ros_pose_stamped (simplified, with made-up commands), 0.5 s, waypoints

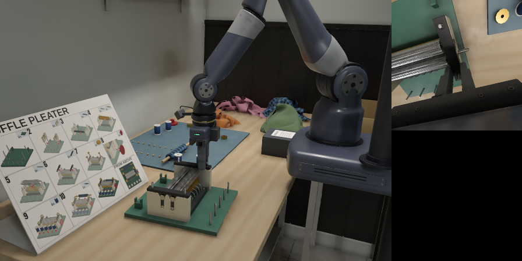R 391 219 94, -2 0 -100, 11 -99 0, 17. Base. Camera 5 1119 510, 40 -87 -31, -91 -42 2
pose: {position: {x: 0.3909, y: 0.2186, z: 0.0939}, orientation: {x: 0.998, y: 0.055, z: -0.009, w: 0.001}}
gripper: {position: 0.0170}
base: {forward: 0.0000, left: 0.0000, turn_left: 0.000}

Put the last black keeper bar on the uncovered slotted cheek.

pose: {position: {x: 0.3902, y: 0.2181, z: 0.0927}, orientation: {x: 0.999, y: 0.051, z: -0.012, w: 0.001}}
gripper: {position: 0.0280}
base: {forward: 0.0001, left: -0.0001, turn_left: 0.000}
